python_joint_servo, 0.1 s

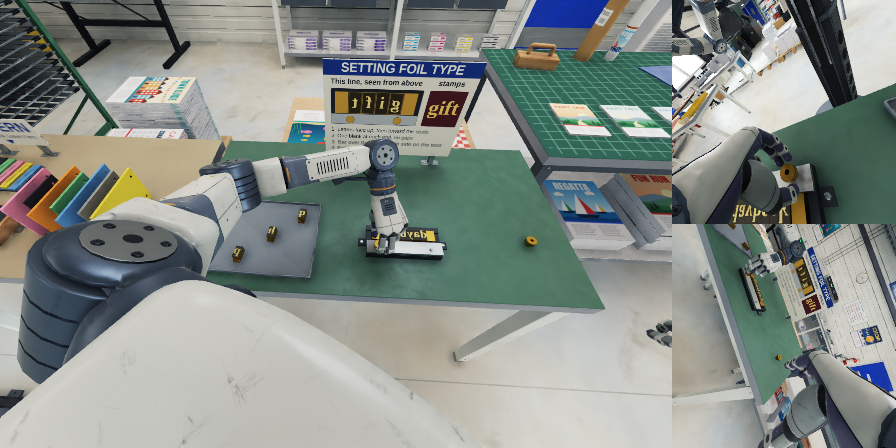R joints -5 55 15 124 74 -67 -47, 469 -340 209, 41 -12 -91, 48 87 10, 96, tips 15 -12 123, 21 106 124, 4 106 125, -13 107 122, -28 104 102. L joints 48 39 -58 83 96 -90 -93, 478 184 57, 0 0 -100, 60 80 0, 31, tips 15 -24 124, 24 -70 126, 6 -70 125, -10 -41 65, -22 -39 59. Torso joints 797. Base. Head 37 54. Camera 109 44 649, 47 36 -81, 60 -80 0
right.servo_j([-0.095, 0.958, 0.263, 2.161, 1.299, -1.177, -0.817])
right.gripper.move(0.096)
right.move_thumb(0.015, -0.012, 0.123)
right.move_index(0.021, 0.106, 0.124)
right.move_middle(0.004, 0.106, 0.125)
right.move_ring(-0.013, 0.107, 0.122)
right.move_little(-0.028, 0.104, 0.102)
left.servo_j([0.836, 0.683, -1.007, 1.442, 1.669, -1.570, -1.615])
left.gripper.move(0.031)
left.move_thumb(0.015, -0.024, 0.124)
left.move_index(0.024, -0.070, 0.126)
left.move_middle(0.006, -0.070, 0.125)
left.move_ring(-0.010, -0.041, 0.065)
left.move_little(-0.022, -0.039, 0.059)
torso.move(0.797)
base.move(0.000, 0.000, 0.000)
head.move(0.646, 0.938)

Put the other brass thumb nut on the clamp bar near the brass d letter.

left.servo_j([0.855, 0.695, -1.012, 1.462, 1.687, -1.577, -1.595])
left.move_thumb(0.015, -0.023, 0.124)
left.move_middle(0.007, -0.070, 0.125)
left.move_ring(-0.010, -0.041, 0.066)
left.move_little(-0.021, -0.039, 0.059)
head.move(0.648, 0.935)
